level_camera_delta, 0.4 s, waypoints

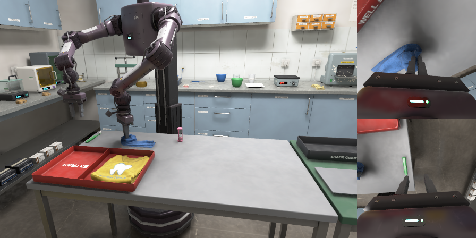R -564 357 1169, 0 100 0, -98 0 18, 40. L -296 468 1127, -1 100 0, -61 0 79, 6. Base. Camera 509, -1 32 95, 100 2 0

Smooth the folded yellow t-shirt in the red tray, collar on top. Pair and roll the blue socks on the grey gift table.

R500500500 L503498499502498501502 B500500500
